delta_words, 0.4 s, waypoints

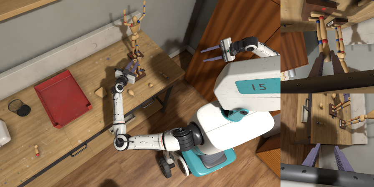R 434 815 711, -65 71 29, -36 -61 71, 50. L -18 881 702, 39 17 91, -92 0 39, 25. Base. Camera 1040, 2 88 47, 100 -2 0

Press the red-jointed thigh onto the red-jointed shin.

R right 0 L right 0 tipaway 0 open 16 B500500500
